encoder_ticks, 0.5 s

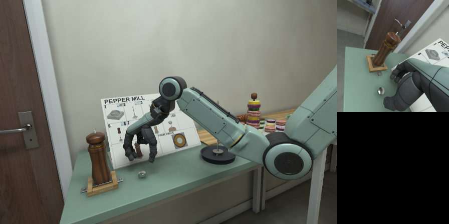R joints -3 27 102 -3 -92 4, 709 43 72, 0 0 -100, 100 -3 0, 56, tips 20 21 149, 31 96 150, 8 96 150, -14 49 80. Torso joints 589. Base. Camera 404 488 325, 40 -90 -19, -92 -39 -6
2013,2352,3211,2016,1000,2088,56,20,21,149,31,96,150,8,96,150,-14,49,80,589,0,0,2048

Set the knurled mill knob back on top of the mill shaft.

2015,2330,3199,2017,1036,2089,42,20,28,148,30,86,150,8,86,150,-14,49,79,589,0,0,2048
